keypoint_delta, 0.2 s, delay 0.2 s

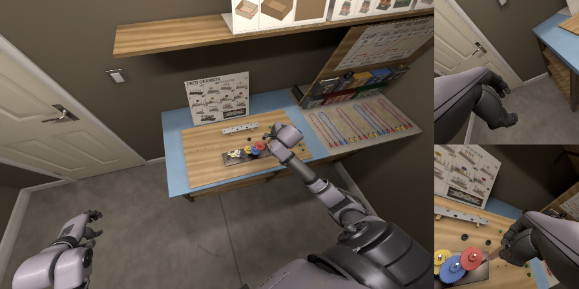R 300 668 408, 2 100 6, 27 -7 96, 8, tips 15 34 124, 21 58 125, 5 58 125, -12 43 56, -28 40 51. L -477 665 -10, 0 100 0, 49 0 -87, 44, tips 15 -18 124, 23 -76 126, 5 -76 125, -13 -76 122, -34 -77 109. Base. Head -29 62. Camera 871, 0 88 47, 100 0 0

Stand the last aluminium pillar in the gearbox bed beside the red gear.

R500508500502500508498501492t503520493i499489496m500492497r500500500l500500500 L500500500502500496498500504t500501500i500500500m500500500r500500500l500500500 B500500500 E500499
